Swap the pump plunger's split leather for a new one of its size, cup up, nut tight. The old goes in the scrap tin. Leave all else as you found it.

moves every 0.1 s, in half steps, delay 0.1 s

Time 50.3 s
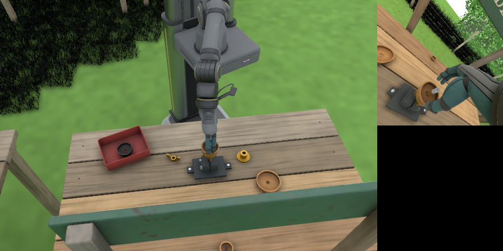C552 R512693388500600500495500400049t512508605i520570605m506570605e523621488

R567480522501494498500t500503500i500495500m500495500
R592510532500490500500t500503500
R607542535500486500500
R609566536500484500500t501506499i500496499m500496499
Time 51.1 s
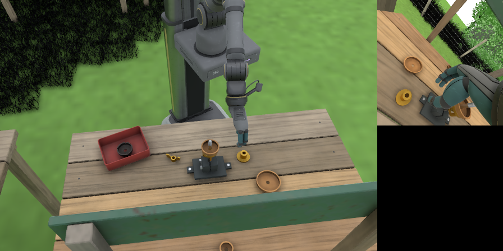C552 R537703397500600500507500400033t513516604i520562605m506563605e530619493

R529592511501492498500
R515574506
R506548502
R503524499500498500500
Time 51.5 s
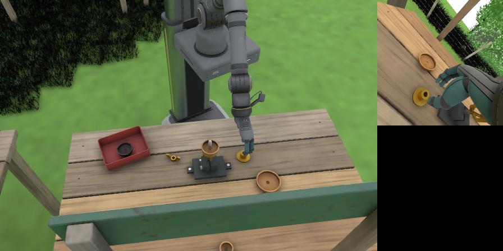C552 R542717399500600500512500401035t513516604i520563605m506563605e531622488

hold
R500502500
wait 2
R500512500
R500524500
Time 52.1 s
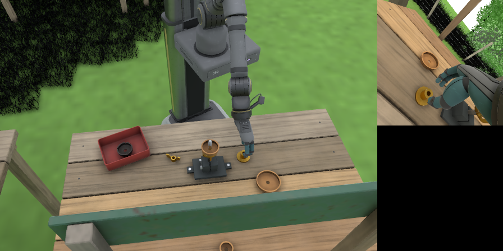C552 R542719399500600500512500401035t513516604i520563605m506563605e530624486

R500536500
R500540500
R498538499
R498534499
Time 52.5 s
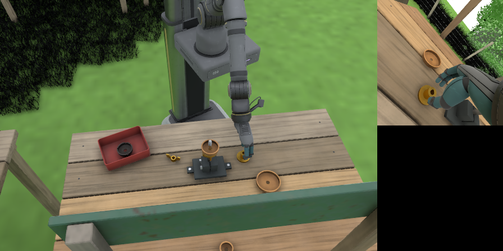C552 R543724399500600500512500401035t513516604i520563605m506563605e530626484

R500524500
hold
hold
Rt500503500i500498500m500498500
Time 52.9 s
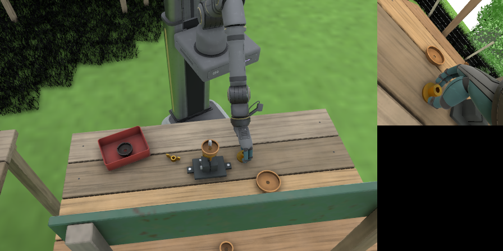C552 R543728399500600500512500401035t513516604i520563605m506563605e530628482

Rt500505500i500495500m500495500
Rt500505500
Rt500505500i500495500m500495500
Rt500504500i500495500m500495500
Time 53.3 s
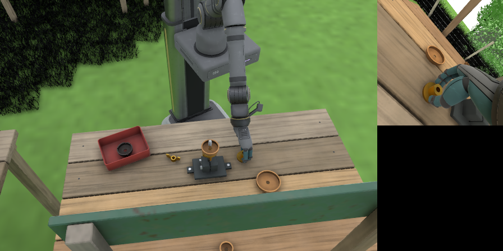C552 R542728399500600500512500401027t513519604i520559605m506560605e529628482

Rt500504500i500495500
Rt500504500i500495500m500495500
Rt500499500i500495500m500495500
Rt500501500i500499500m499500500
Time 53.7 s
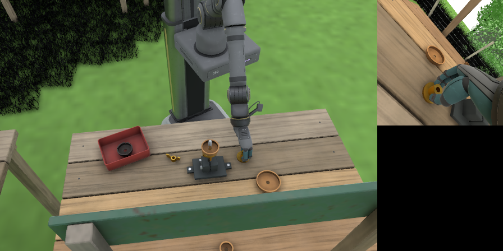C552 R542728399500600500512500401019t513523605i520555605m506555605e529628482

Rt501507498i499498499m500499499
Rt501514496i499497498m500497498
Rt501515496i499495498m500495498
Ri499494498
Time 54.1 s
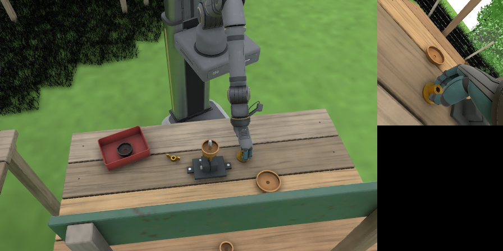C552 R542728399500600500512500401018t513524604i520554605m505554605e529628482

R500490500i499493499m499493498
R500480500
R500470500i499493498
R498468499
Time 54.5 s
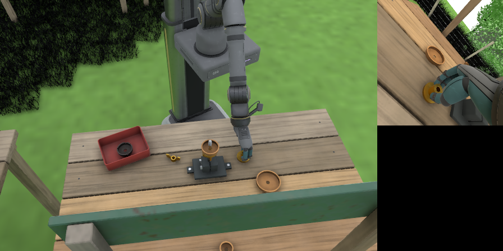C552 R543727399500600500512500401016t513525604i520554606m505554605e530627482

R498474499
hold
hold
hold
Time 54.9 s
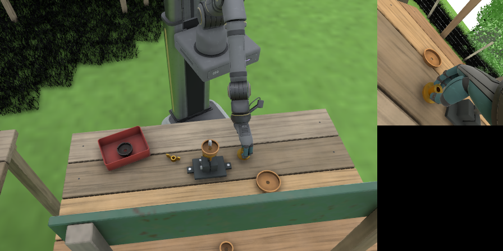C552 R542723399500600500512500401016t513525604i520553605m505554605e530625484

hold
R498478499
R496454499500502500500
R490416498500506500500
R480388494498508499500
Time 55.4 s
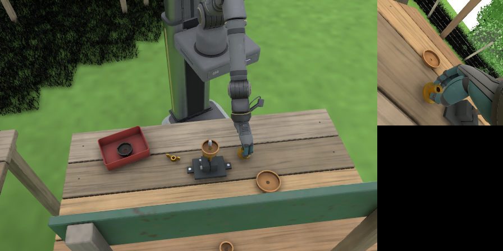C552 R542721399500600500512500401016t513525604i520553605m505554605e530624485

R466370489500512500500
R451364483500514500500
R433368478500514500500
R417374472500514500500
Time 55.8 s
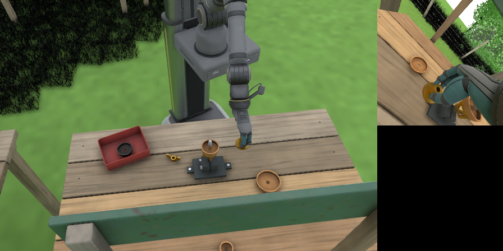C552 R538703398500600500507500400016t513525604i520553605m505554605e530619492

R402390469500514500500
R393410465500514500500
R396442467500512500500
R407474469500508500500
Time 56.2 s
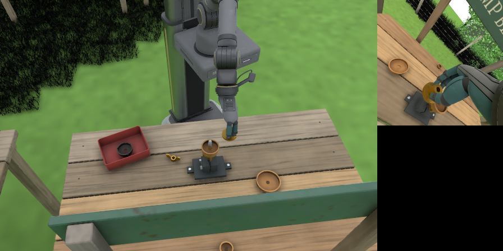C552 R525685393501600500499500400016t513525604i520553605m505554605e526617494

R434506479500506500500
R460524487
R483524493
R492516497
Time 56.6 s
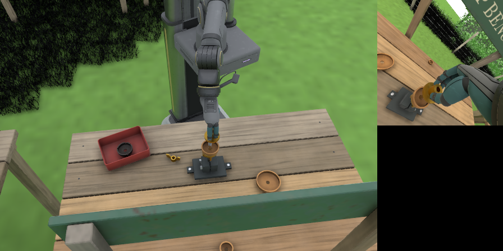C552 R513683389501600500496500400016t513525604i520553605m504554605e523619491

hold
hold
hold
Rt499512496m501494497
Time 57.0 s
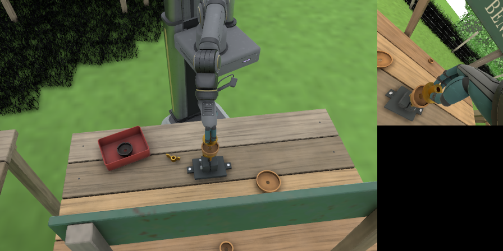C552 R512686389501600500495500400016t513525604i520553605m504554605e522620490

R503500499
R503504499
R503510499
R501514498
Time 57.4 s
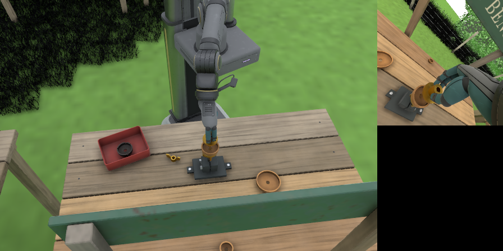C552 R512686389501600500495500400016t512525604i520553605m506554605e523620490

R501520498
R500526500t502512497
R500534500
R500540500
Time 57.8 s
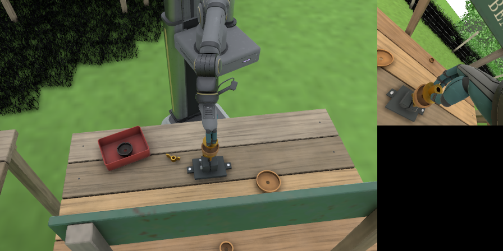C552 R512689388500600500495500400016t512524604i520553605m506554605e523620489

R500540500
R500540500
R500532500t501506499i499497500m500497499
R500520500t500500499i500500501m500499500
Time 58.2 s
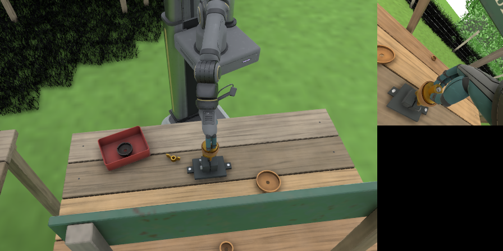C552 R512696388500600500495500400016t512524604i520553605m506554605e522621487

Rt500499500i500501500m500501500
Rt500499500i500502499m500502500
Rt500498500i500502499m500503500
Rt500498500i500503500m500503500
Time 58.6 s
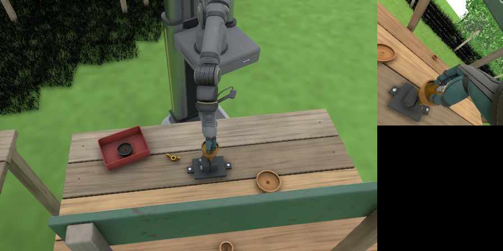C552 R512698388501600500495500400020t512522604i521555605m506556605e522622487

Rt500495500i500506500m500505500
hold
Rt501497500
hold
